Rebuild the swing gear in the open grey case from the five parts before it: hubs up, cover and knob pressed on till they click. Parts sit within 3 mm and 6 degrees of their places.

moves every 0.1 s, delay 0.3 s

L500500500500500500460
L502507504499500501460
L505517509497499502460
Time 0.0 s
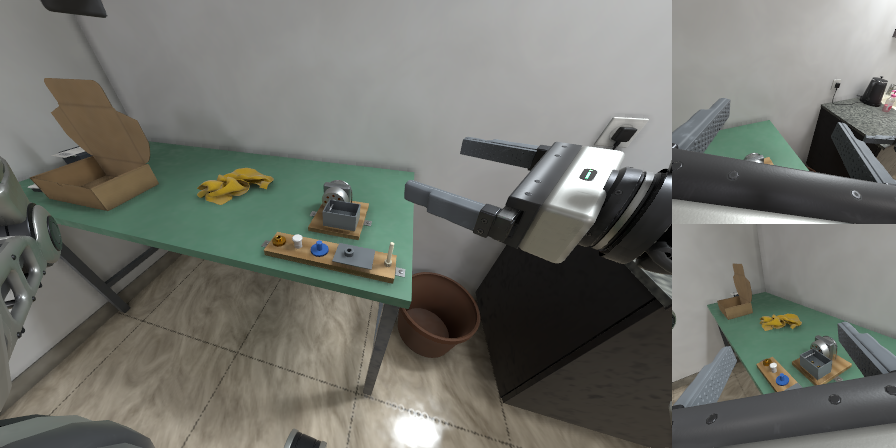C539 R529530312432507573572485568110e596587249 L465488331569507572571512431110e397549298

L508529516495498503460
L511540521493498504500
L512546522491498505500
L513547521491497505500
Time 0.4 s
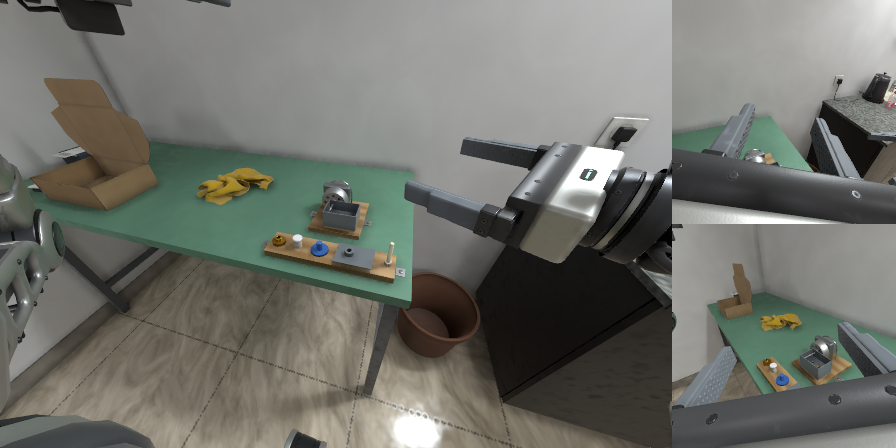C539 R529530312432507573572485568110e596587249 L467493334568510572572511431046e397551297

L513549518492497506500
L512550515492497506500
L512550512491497505500e504519494
L512551509491497505500e506519494
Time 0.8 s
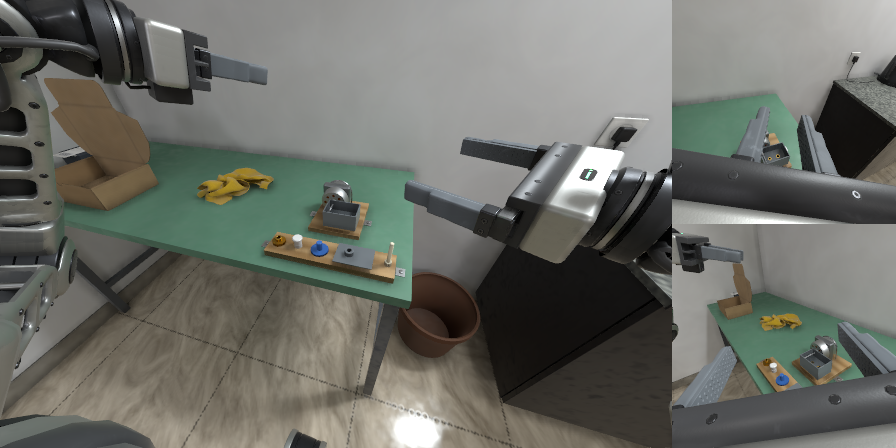C539 R529530312432507573572485568110e596587249 L472513343564524573573508432031e398559295

L511552505491498506500
L511552502491498506500
L510552499491497505500
L510553495491497505500
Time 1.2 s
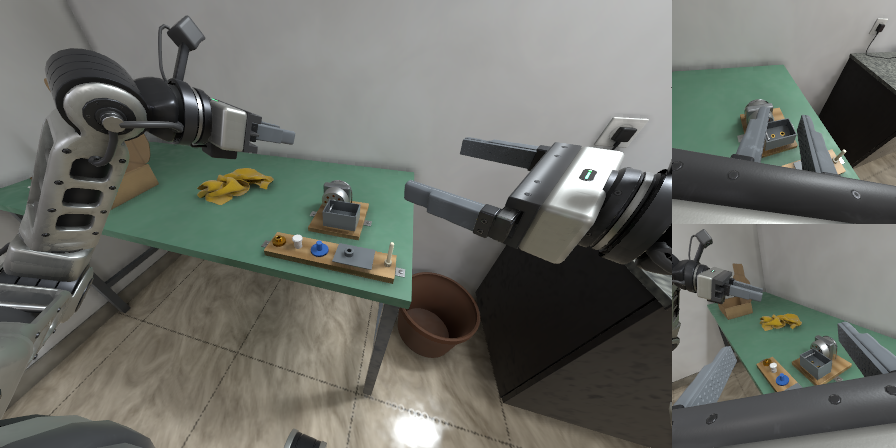C539 R529530312432507573572485568110e596587249 L477535348559538571576505435031e400567292

L508552491492498505500
L507551488493498505500
L507551487493498505500
L506550487493498504500
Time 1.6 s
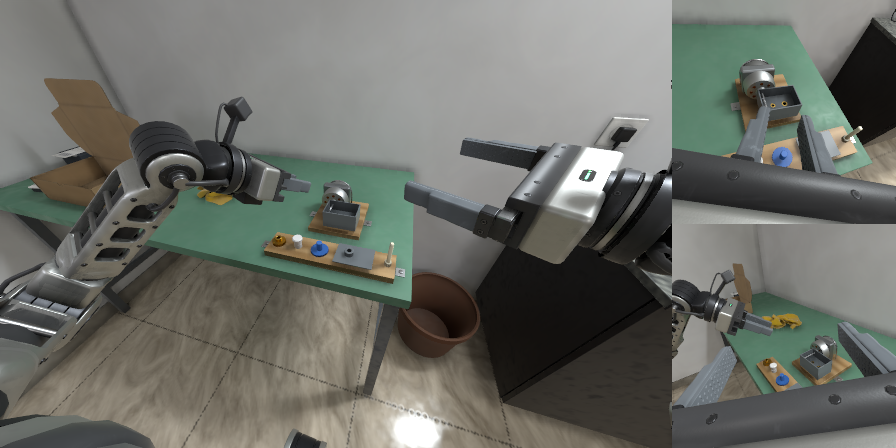C539 R529530312432507573572485568110e596587249 L482558347553552567578502437031e401574288

L505544491494498504500
L504535496496498503500
L502522500497499502500
hold
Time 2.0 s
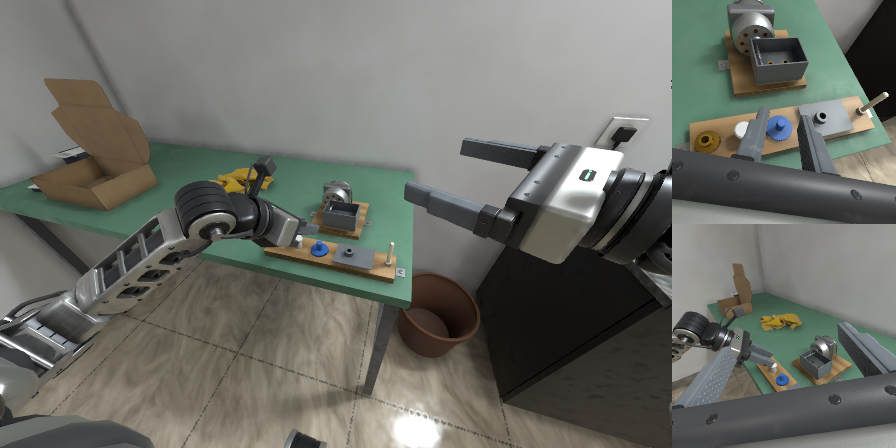C539 R529530312432507573572485568110e596587249 L484580342548562562579500439031e401581281

L500501500
hold
hold
L502502503
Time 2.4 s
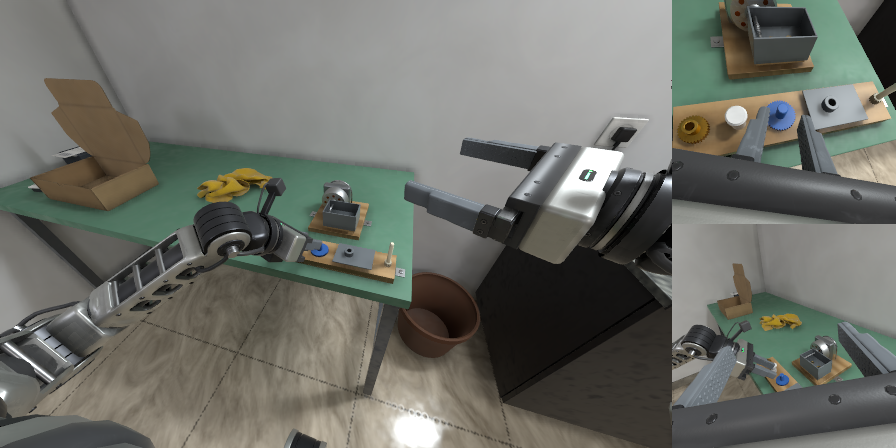C539 R529530312432507573572485568110e596587249 L485588341545565561580500440031e403584279

L505505507
L507508510
L508509511
L507509510
L505508508
L504506504
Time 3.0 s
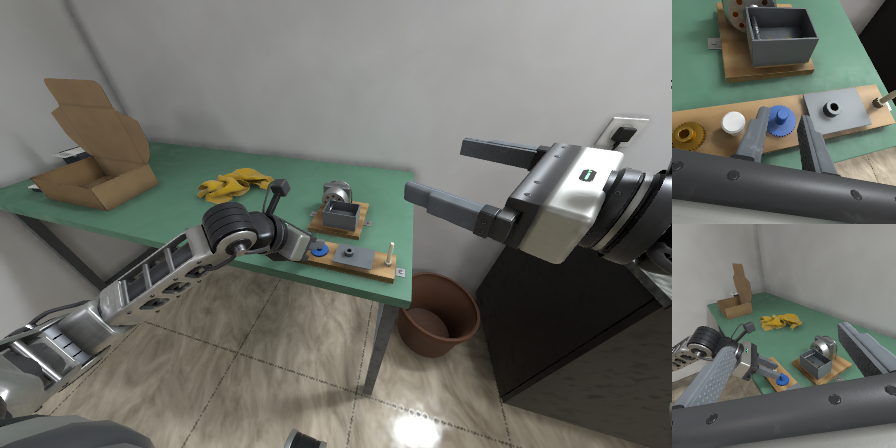C539 R529530312432507573572485568110e596587249 L487590344545565561580500440031e405585280

hold
hold
L499500500500500500469
hold
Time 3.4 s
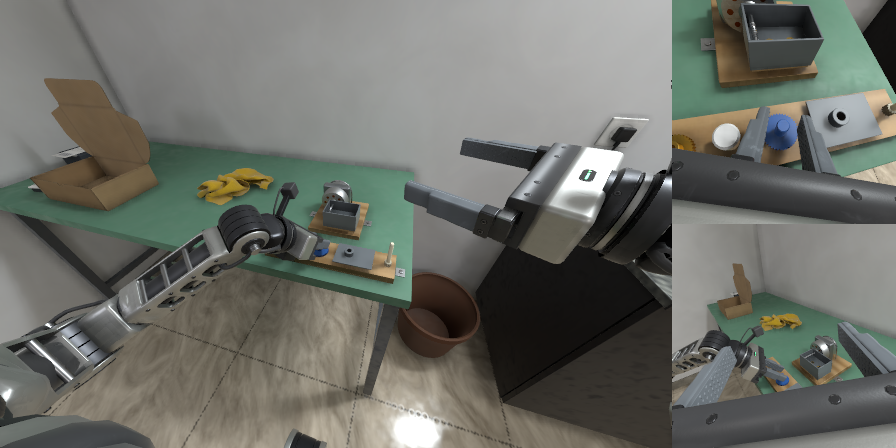C539 R529530312432507573572485568110e596587249 L490593347545565561580500440031e408587281

hold
hold
hold
hold
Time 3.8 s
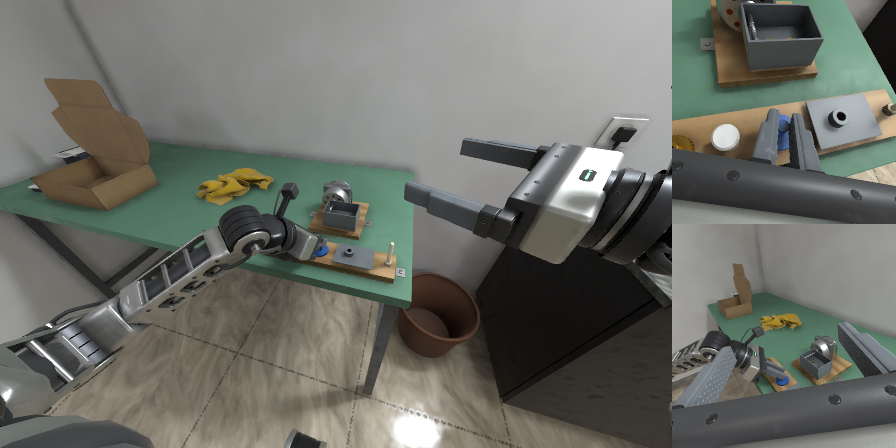C539 R529530312432507573572485568110e596587249 L490593347545565561580500440012e408587281

L500498500
L500494500
L500489500
L501484501
L502475504500499500500
L506468508
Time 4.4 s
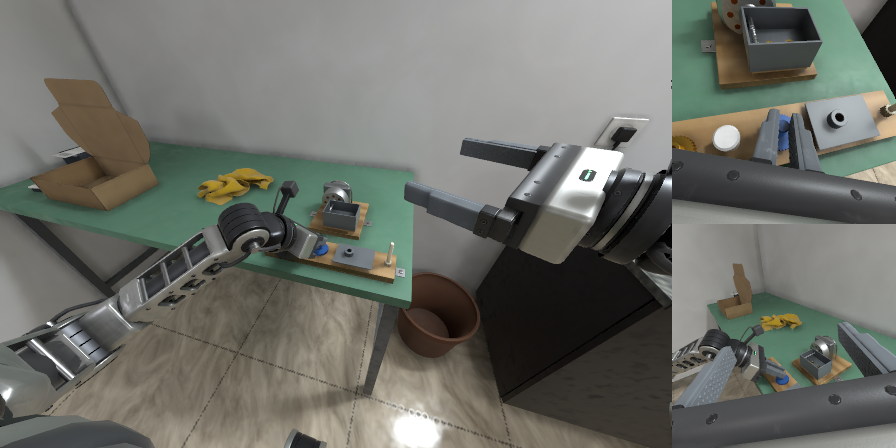C539 R529530312432507573572485568110e596587249 L490592347545565561580500440012e408587281

L513468518500498500500
L520474528500498500500
L524482535501498500500
L526489537501498499500
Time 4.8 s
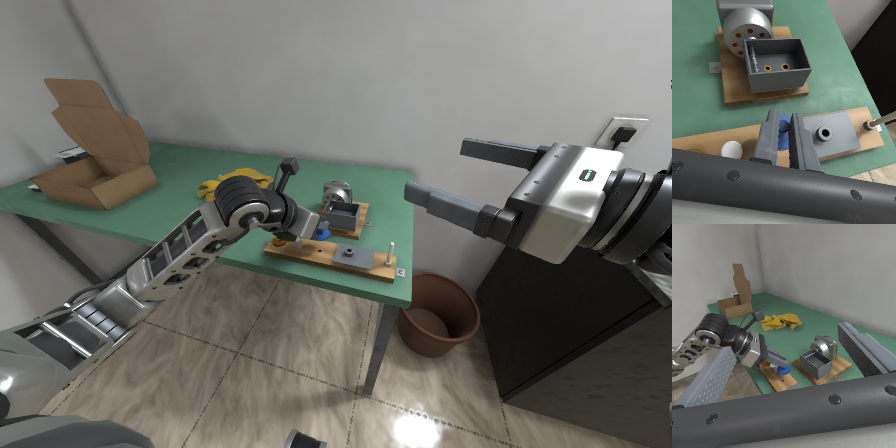C539 R529530312432507573572485568110e596587249 L491580350545565561581500441012e411584288

L526496536500498499500
L523502533501498500500
L515512522
L507520511
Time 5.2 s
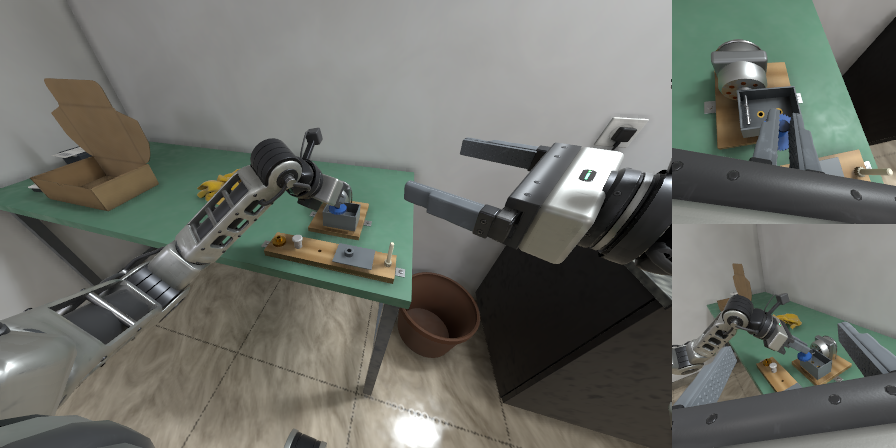C539 R529530312432507573572485568110e596587249 L501573365543565563583500444012e425580301

L502523504
L500520501
L499513500
hold
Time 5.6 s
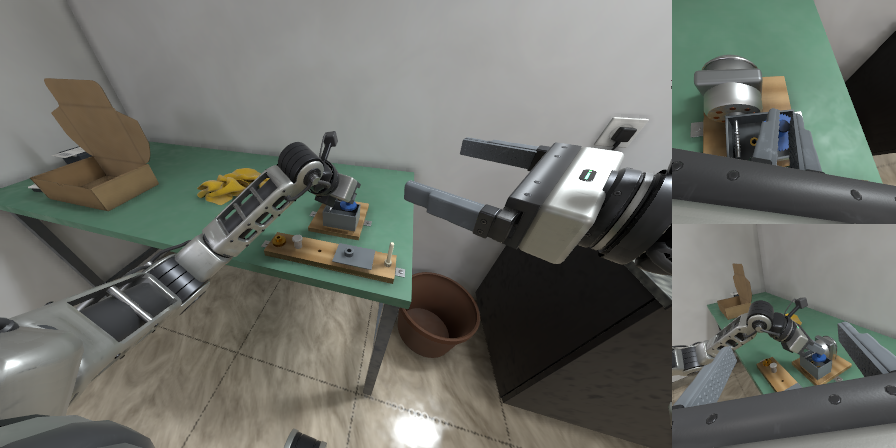C539 R529530312432507573572485568110e596587249 L507579374542565564583500445012e433579304

hold
hold
L500500500499500500500
L500502500
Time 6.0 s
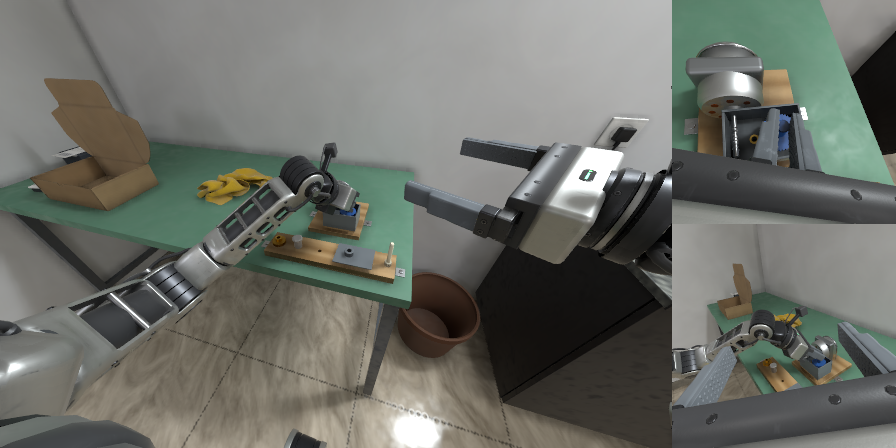C539 R529530312432507573572485568110e596587249 L507584374542565564583500445012e432581302

L501504500499500500500
L501506500
L500506500
L500506500
L500506500
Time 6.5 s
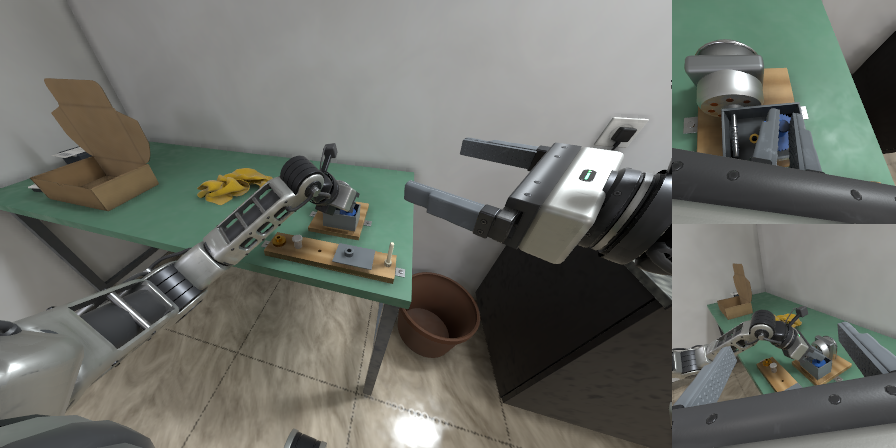C539 R529530312432507573572485568110e596587249 L507584374542565563583500445012e432582302

L500506500
L500504500
hold
hold
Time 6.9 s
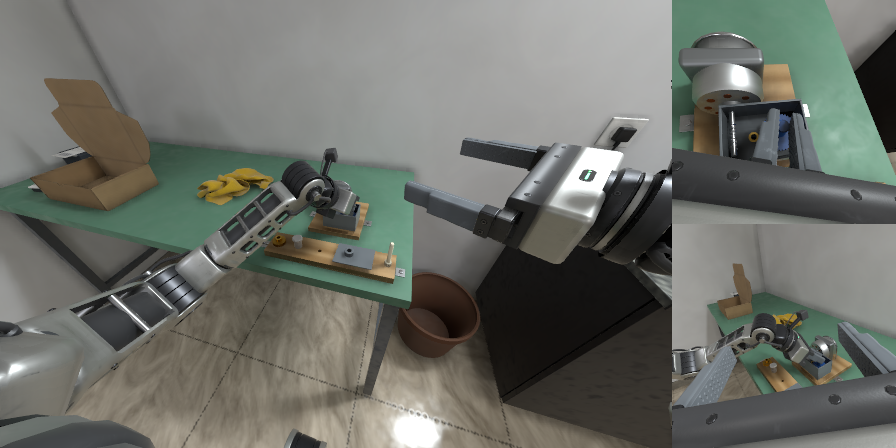C539 R529530312432507573572485568110e596587249 L507587374542566563583500445012e432582301

L500501500499500501510
L500501500499500501506
L500501500500500500500
hold
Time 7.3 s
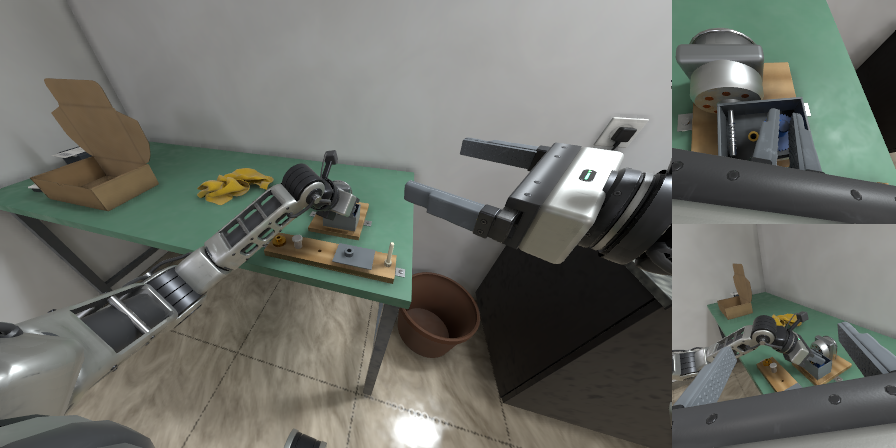C539 R529530312432507573572485568110e596587249 L507588374542565563583500445012e432583301

hold
hold
L500489499500502500500
L501478496500504499500
L504477485501507499500
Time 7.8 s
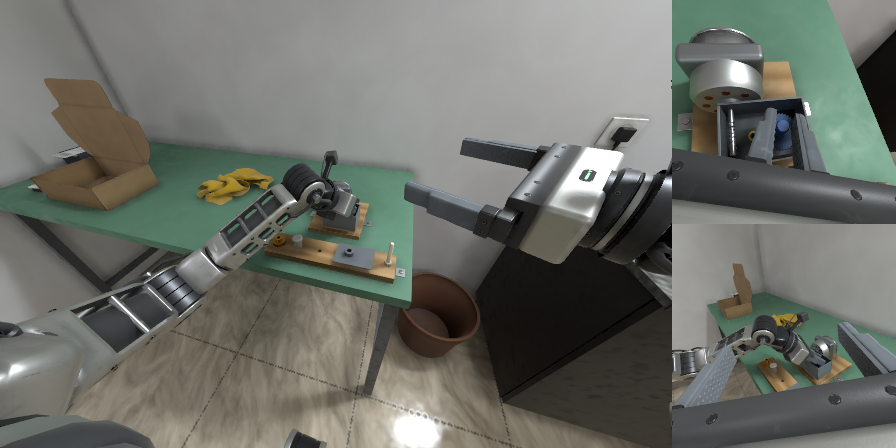C539 R529530312432507573572485568110e596587249 L507588374542566563583500445018e432583301

L508483472501509499509e496502498
L512490459501509499500
L515496450501510499500
L515499446501510499500
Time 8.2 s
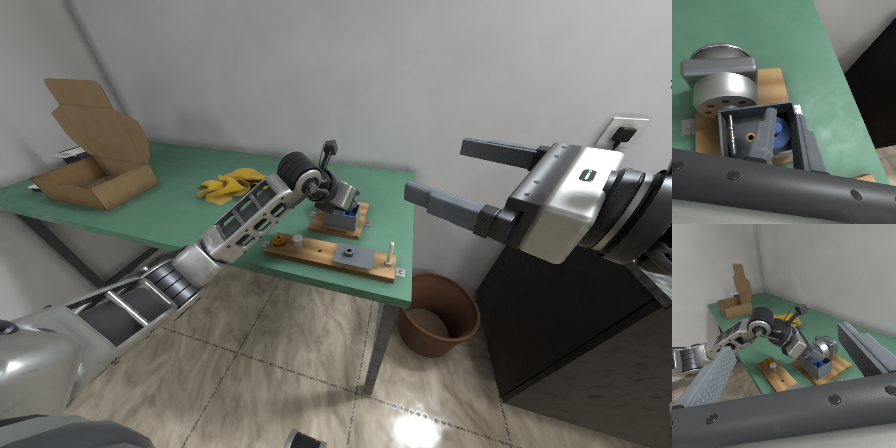C539 R529530312432507573572485568110e596587249 L508581371546565561580500440018e431581302

L516500446501511499500
L518504449501512499500
L519509455501512499500
L517517472501510499500
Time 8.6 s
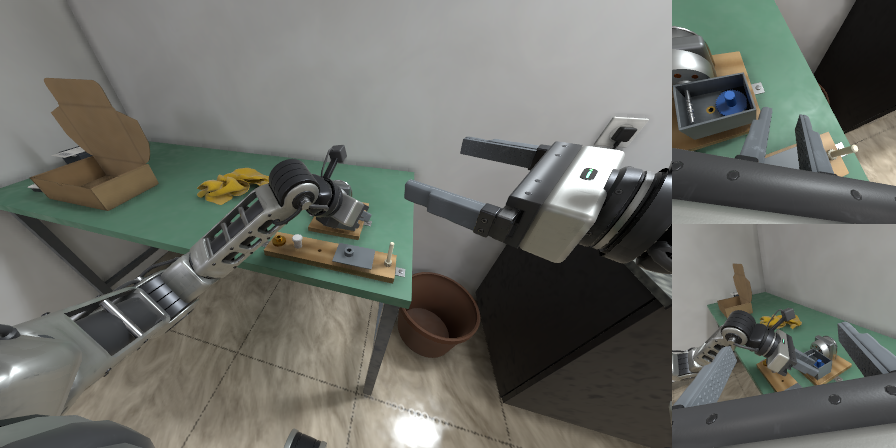C539 R529530312432507573572485568110e596587249 L514578351555563555570500429027e429584298

L513522490500507499500
L507516499500504499500
hold
hold
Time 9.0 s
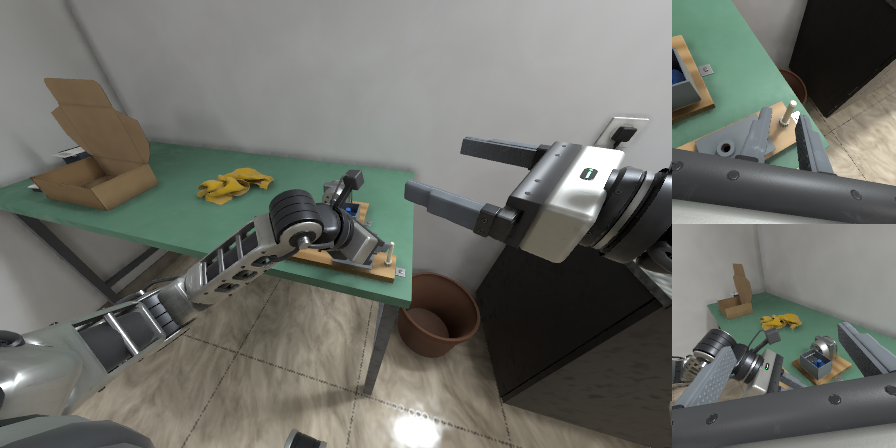C539 R529530312432507573572485568110e596587249 L522582333564561546558501418027e428588294

hold
L505503504
L510505507
L513506508
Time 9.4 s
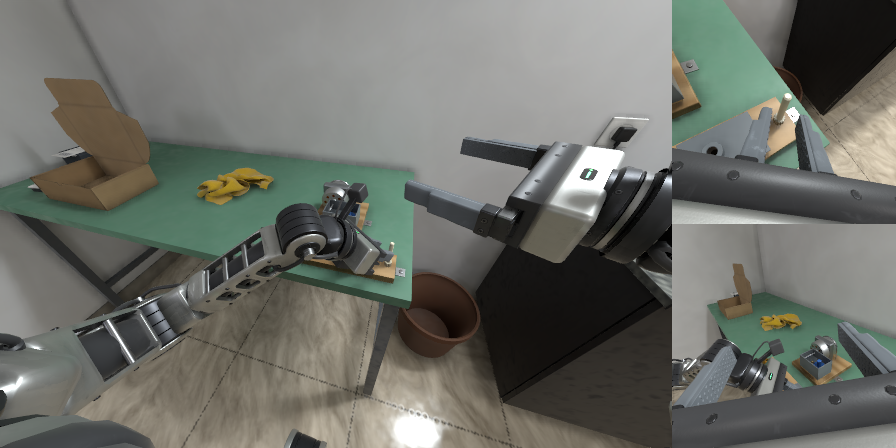C539 R529530312432507573572485568110e596587249 L524586333566561544555500416027e428590292

L512507508
L510508506
L507507504
L504504502
